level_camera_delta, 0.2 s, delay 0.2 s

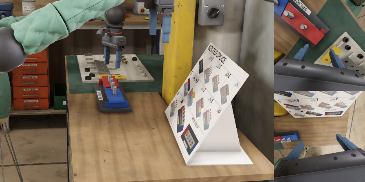R 73 249 1338, 0 100 0, 28 0 -96, 110. L -90 479 1871, -5 100 -5, -61 0 79, 70. Camera 581, 1 30 95, 100 -3 0

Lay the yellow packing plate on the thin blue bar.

R500500500500500500500 L494494568500535502500
